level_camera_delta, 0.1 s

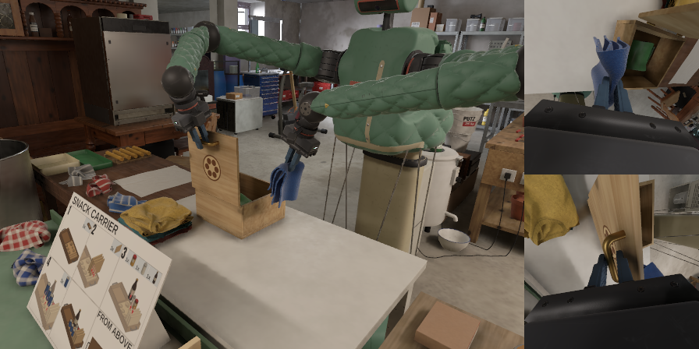R -182 292 1072, 25 92 28, 63 -38 68, 18. L 93 352 1039, -27 93 25, -68 -37 63, 10. Camera 616, 1 35 94, 100 -2 0

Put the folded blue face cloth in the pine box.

R500500500500500500500 L471485523499499498496
